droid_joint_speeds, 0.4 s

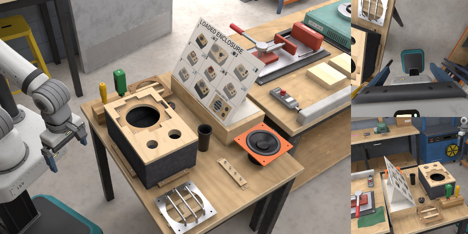R joints -6 -7 126 0 62 6, 390 34 344, 0 0 -100, 0 -100 0, 110. Torso joints 539. Base. Camera 987 -360 1143, -37 61 -70, 85 53 2

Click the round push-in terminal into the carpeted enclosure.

[0.00, 0.00, 0.00, 0.00, 0.00, 0.00, 0.00, 0.000, 0.128, 0.013, 0.352]
